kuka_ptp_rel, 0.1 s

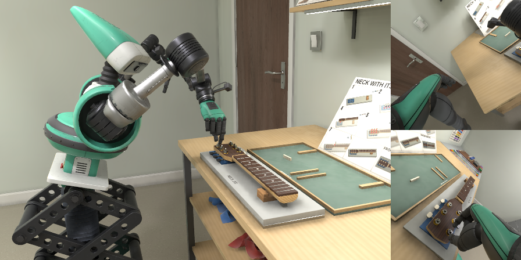R joints 148 17 -120 107 110 -102 157, 469 -96 81, 0 -1 -100, 11 -99 1, 8, tips 14 30 124, 16 61 126, 7 45 63, -10 43 56, -22 42 51. L joints 110 75 -45 136 92 -104 58, 403 230 224, 0 0 -100, -100 0 0, 96, tips 15 12 123, 21 -106 124, 4 -106 125, -13 -107 122, -28 -104 102. Torso joints 115. Base. Camera 87 -1277 432, 24 94 -25, 97 -26 -5

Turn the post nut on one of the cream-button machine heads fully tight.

R: PTP_REL {A1 0.40, A2 1.17, A3 0.51, A4 2.11, A5 -2.64, A6 1.08, A7 -3.59}
R: GRIP(13.6)
R: SET_middle({middle_x 0.0, middle_y -1.0, middle_z 5.4})
R: SET_ring({ring_x 0.0, ring_y -1.2, ring_z 4.2})
R: SET_little({little_x -0.1, little_y -1.2, little_z 1.2})
